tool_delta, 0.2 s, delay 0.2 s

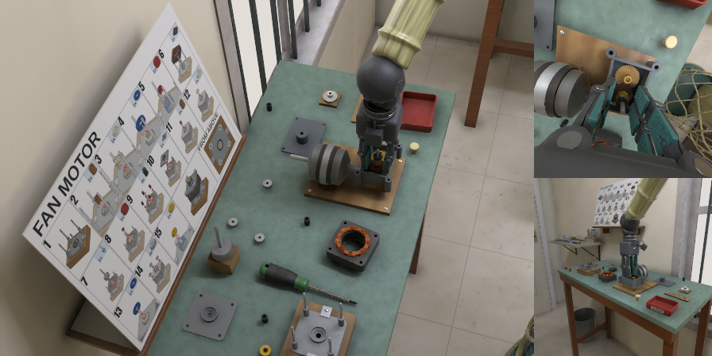R 118 1186 907, 1 100 0, 94 -1 -33, 32. Camera 1278, -8 80 59, 100 9 0

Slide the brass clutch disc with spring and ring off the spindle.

R500500500500500500476
